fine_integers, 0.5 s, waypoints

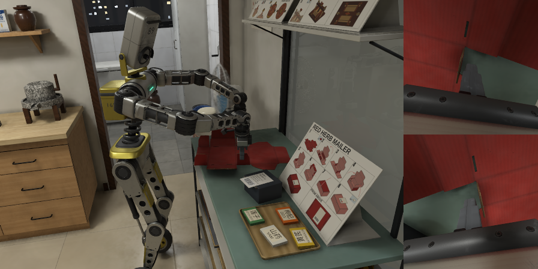R 551 -128 59, 0 11 -99, 0 99 11, 0. L 549 139 58, 0 -10 -99, 0 99 -10, 0. Base. Camera 511 -1474 754, -10 92 -39, 99 9 -6
55067,-12767,5940,-21,-31332,-1671,0,54948,13859,5847,35,-31348,1615,0,0,0,0

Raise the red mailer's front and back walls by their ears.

52482,-12771,8724,-85,-32269,-1473,1500,55046,13910,6763,68,-31061,1309,12,60,0,0
